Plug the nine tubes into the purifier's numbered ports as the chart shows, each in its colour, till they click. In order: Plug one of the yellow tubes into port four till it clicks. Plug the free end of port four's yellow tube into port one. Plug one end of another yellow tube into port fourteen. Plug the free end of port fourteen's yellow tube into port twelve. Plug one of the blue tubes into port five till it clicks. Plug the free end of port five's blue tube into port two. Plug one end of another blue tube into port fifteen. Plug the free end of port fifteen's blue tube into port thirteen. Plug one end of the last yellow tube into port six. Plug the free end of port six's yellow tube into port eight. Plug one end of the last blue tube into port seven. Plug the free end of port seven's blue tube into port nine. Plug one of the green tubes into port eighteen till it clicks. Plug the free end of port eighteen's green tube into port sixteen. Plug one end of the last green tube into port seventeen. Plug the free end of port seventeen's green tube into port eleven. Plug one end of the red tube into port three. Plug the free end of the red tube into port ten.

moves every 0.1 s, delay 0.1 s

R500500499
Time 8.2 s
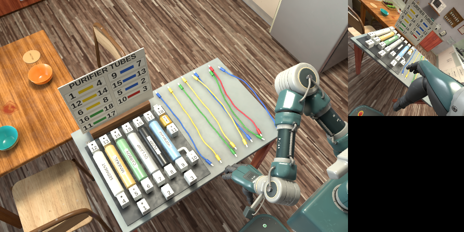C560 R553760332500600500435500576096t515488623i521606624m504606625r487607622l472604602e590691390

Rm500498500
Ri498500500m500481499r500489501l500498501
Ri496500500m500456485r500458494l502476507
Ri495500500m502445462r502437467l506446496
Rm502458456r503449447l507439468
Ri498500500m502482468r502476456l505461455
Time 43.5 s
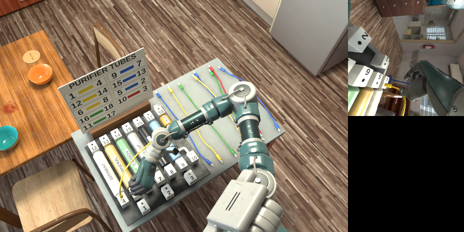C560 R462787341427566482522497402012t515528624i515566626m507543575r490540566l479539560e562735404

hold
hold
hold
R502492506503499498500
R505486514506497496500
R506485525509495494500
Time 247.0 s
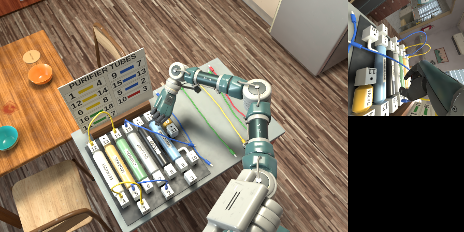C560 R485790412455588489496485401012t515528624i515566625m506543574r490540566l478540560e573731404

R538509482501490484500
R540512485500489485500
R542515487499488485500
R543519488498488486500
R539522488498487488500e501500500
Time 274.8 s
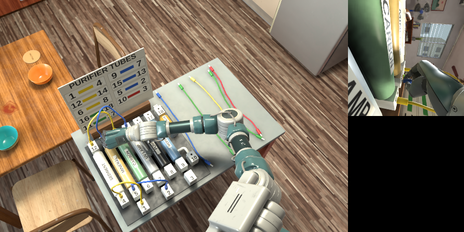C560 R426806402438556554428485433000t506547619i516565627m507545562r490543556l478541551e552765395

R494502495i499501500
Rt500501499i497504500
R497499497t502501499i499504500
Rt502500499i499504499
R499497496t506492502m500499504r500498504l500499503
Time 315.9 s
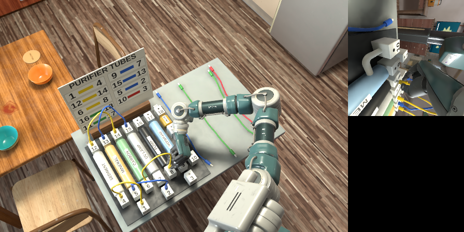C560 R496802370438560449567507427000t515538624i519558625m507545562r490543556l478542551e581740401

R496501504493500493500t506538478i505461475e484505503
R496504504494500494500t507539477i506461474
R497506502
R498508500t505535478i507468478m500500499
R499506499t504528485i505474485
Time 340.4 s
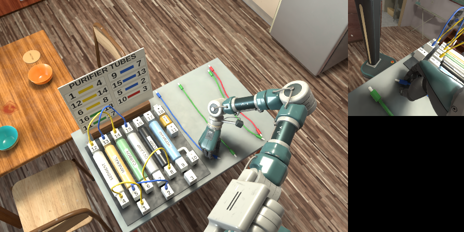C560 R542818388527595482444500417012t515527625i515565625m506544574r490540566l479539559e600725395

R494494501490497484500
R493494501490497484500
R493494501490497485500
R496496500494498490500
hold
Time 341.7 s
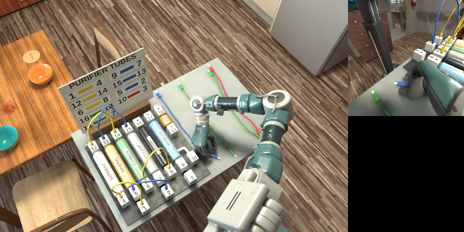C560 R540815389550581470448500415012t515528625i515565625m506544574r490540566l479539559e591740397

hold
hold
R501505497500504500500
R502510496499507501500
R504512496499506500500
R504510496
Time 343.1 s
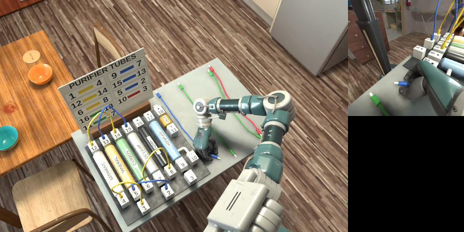C560 R541820387548581466442499418011t516528625i515565625m506544574r490540566l479539559e592740397

hold
R502502498t498506500i500495500
hold
Ri500494500
Rt499507498i501493498
R501502498t500517495i503484495m500500497r500500498l500500498
R501501498t501523491i504478491r500500497l501500497
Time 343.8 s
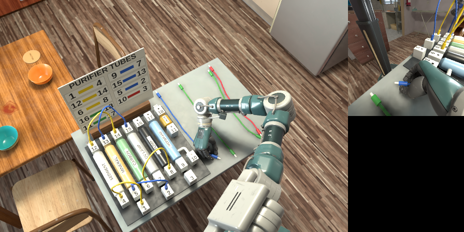C560 R542820387548581466442499418003t517533624i516559625m506544574r490540566l479539559e592740397

Rt500518494i503484494m500500497
Ri501486495m500500497r500500497l501501497
R501499497t500515495i499488495m500500497r500500497
R502498495501501501500t500513496i499490496m500500497l500500498
R507498487501507500500t500510497i499492497m500500497r500500497l500500498
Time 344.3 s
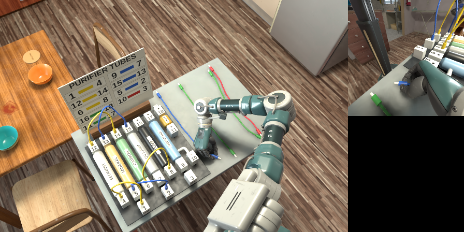C560 R542820386548581466442500418000t516535624i518557625m506544569r490540561l479540555e593739397

R512498479500514500500t500505499i499497499m500500497l500500498
R515499474500518500500t501504499i500499500m500500497r500501498l500501498
R515499474500518501500m500500499r499502500l500501500
R515500474500518501500t501504499i500498499m500500501
R515500475500517500500t500505499i500496499l500500502
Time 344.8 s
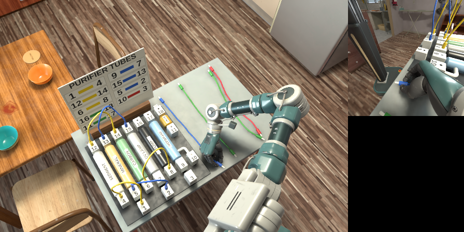C560 R547819376538581455424500435001t517535624i516558626m506544566r490541559l479541553e601724394

R511500480500512500500t500503499i500497499m500500502r500500502
R507500486t500504499i500496499m500500502
R503501493t500503499i500497499l501499501
Rt500502500i500498500
Rt500501500i500499500m500500499l500500499
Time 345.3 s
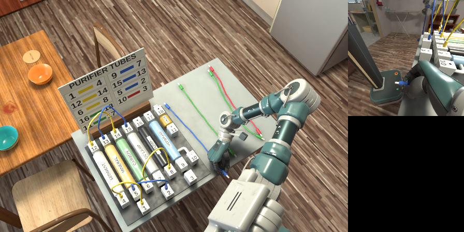C560 R551819368531581450416499446001t516535624i516558625m506544568r490542561l479540555e602718393

R500501499t500499500i500501500r500500499l500501499
Rt500499500
Rt500498500i500502500
Rt500497500i500503500
Ri499503500
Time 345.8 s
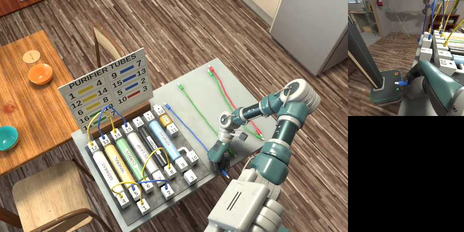C560 R551820368531581450416499446004t516533625i516560626m506544568r490541560l478541554e602718393

Ri499503500l500500501
Rt499499500m500500502r500500502l500499502
Ri500501500m500501503r500498503l501498503
Rm500501503r500498503
R500500499m500500502r500499503l501499503
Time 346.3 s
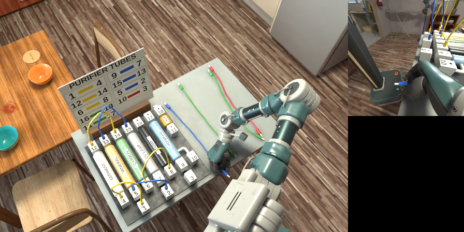C560 R551820368531581450416499446008t516530625i515563626m506544570r490540562l479539557e602718393

R500501499m500500502
Rm500500502r500500502
Rm500500502
Rr500500501l500500501
Rm500500501
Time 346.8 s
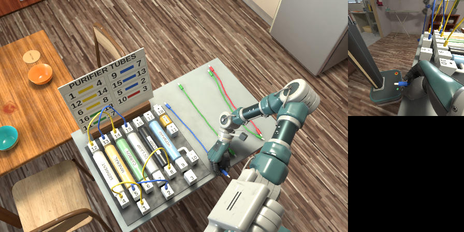C560 R551820368531581450416499446008t515530625i515563626m507544574r490540566l479539560e602718393

Rm500499501
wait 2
Rt500506500i501494500
hold
Rt500506500i501494500
Rt500502499i500497499
Rt500511496i501489496m500500499r500501499l500501499
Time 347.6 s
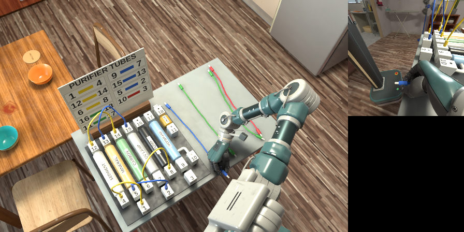C560 R551820368531581450416499446002t515534625i516559626m507543574r490540566l479539560e602718393

Rt501520492i503480492m500500497r500500497l501500497
Rt503526489i505475489
Rm500500497r500500497l501501497
Rm500500497r500500497l501500497
Rm500500497r500500497
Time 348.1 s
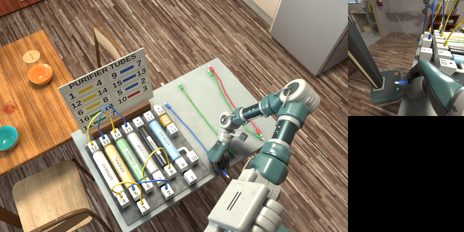C560 R551820368531581450416499446000t515536624i516558625m507544570r490540562l479540556e602718393

Rm500500497r500500497l500500498
hold
Ri505475488m500500497r500501497l500501498
R500498499
R499493498498498501500
R497485495495496502500m500501497r499501499l500501499
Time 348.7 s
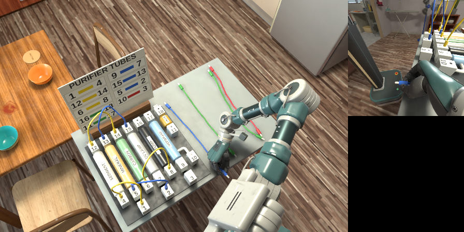C560 R551819368531581450416498445000t515536624i516558625m507544565r490541558l479540552e602718393

R496477488491494504500
R495472481488493506500
R494470476485492508500r500501499l500501499
R492471474484491509500
R490473475485491511500
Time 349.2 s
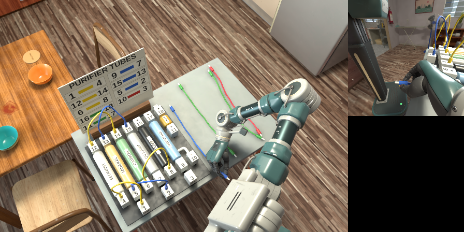C560 R548806359530572438425477438000t515536624i516558625m507545563r490542556l478542551e602718393

R488475477485492512500
R487477480486493512500
R486478481486493513500
R484479484487494514500
R482481487488495516500
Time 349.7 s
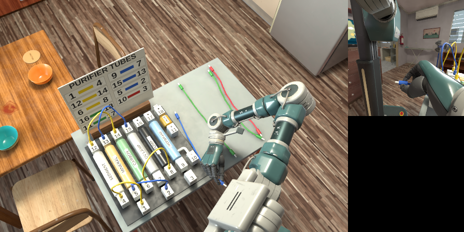C560 R541794349524562425442447438000t516536624i516557625m507545563r490542556l478542551e600725395

R480482491489495516500
R479483493490496517500
R478485496491496518500
R477486498493497519500
R476487501494497519500
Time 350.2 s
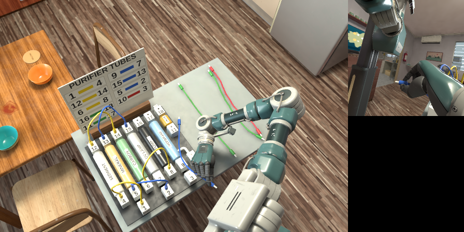C560 R530785346512554417467423445000t516536624i516557625m507545563r490542556l478542551e596735396

R476488503496497519500
R476490505497497520500
R476491507498498520500
R475492508499498520500
R476493509501498520500
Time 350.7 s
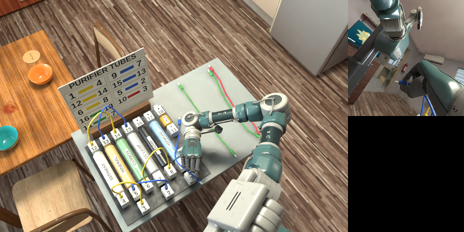C560 R518780349499551414495414449000t516536624i516557625m507545563r490542556l478542551e590744397

R476495510502497520500
R477496510504497520500e479512503
R477497510505497520500
R478498511505497519500t501525490r500501499
R479500510506496519500
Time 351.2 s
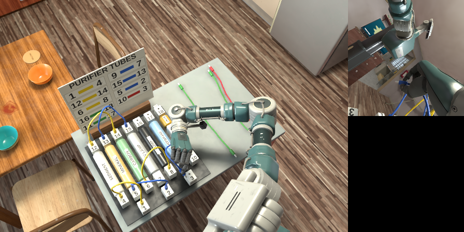C560 R504778356484553417530422445000t517536624i516557625m507545563r490542556l478542551e578752398

R479501510507496519500
R480502509508495518500
R481504509508495518500
R482506508509495517500
R483508507510495517500
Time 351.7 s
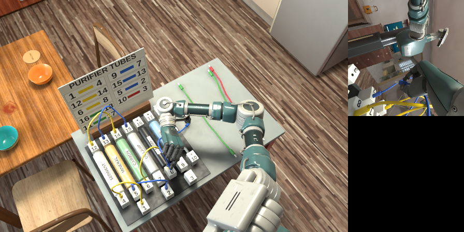C560 R494780362473556422556443439000t517535624i516557625m507545563r490543556l478542551e568757398

R483511505510494517500
R484516503511494517500
R485523500511494516500
R486528497511494515500
R490531494509495511500
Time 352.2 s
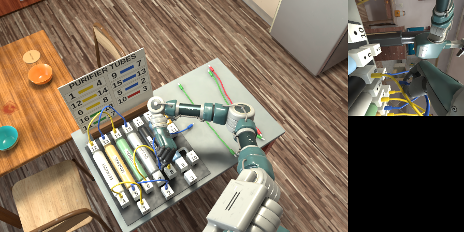C560 R485790364463560429575474439000t516536624i516557625m507545563r490543556l478542551e560761397

R493528493507496507500
R497518495504498504500
R499507497
hold
hold
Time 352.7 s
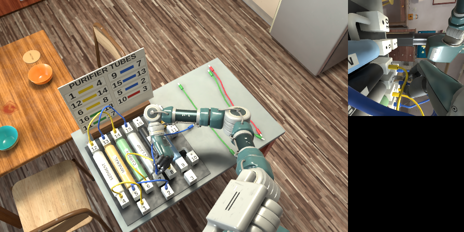C560 R483798362461562432578483440000t516536624i516557625m507545563r490543556l478542551e559763396

hold
hold
hold
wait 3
R500500499501500500500
R501501498504500500500
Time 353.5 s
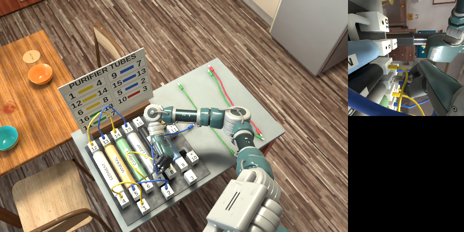C560 R483798362461562432578483440000t516536624i516557625m507545563r490543556l478542551e559763396

R501502498508500501500
R501503497510500502500
R501503497510500502500
R501502498507500501500
hold
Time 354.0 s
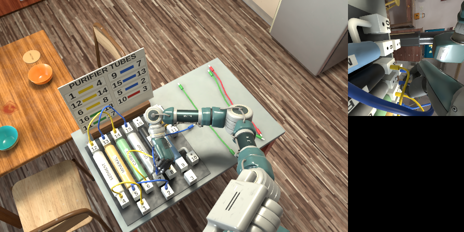C560 R483800362460571442578493438000t516536624i516557625m507545563r490543556l478542551e561761397

hold
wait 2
R500500498
R500502498499500500500
R500504498
R501505499
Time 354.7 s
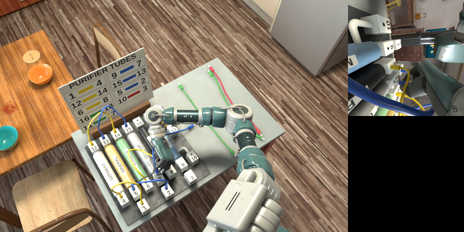C560 R483801362460570441578493438000t516536624i516557625m507545563r490543556l478542551e560761397

R501506499
R500507499
R500505498
hold
hold
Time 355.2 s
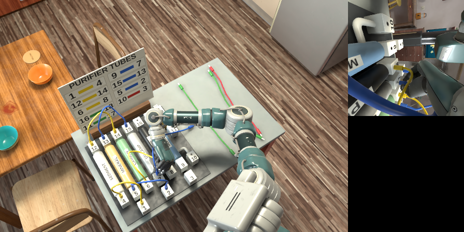C560 R483802362460570441578493438000t515536624i516557625m507545563r490543556l478542551e560762397

hold
hold
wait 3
R499506500499500499500t505536481i508465480r500500501
R498509501498500498500t506542476i509460475
R497511501498500497500t506542475i509460474
